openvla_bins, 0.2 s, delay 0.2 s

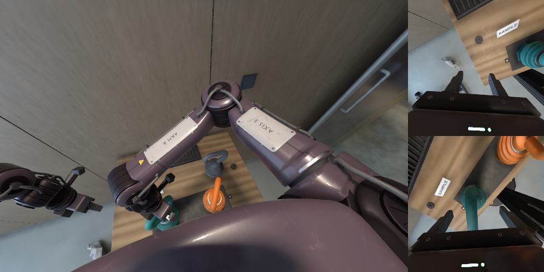R -163 284 527, 0 61 79, 86 40 -31, 110. L -441 275 531, 0 61 80, 98 17 -13, 60. Base. Camera 818, 0 -60 -80

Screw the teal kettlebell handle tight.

150 133 124 128 120 118 254 128 128 128 128 128 128 138 128 128 128
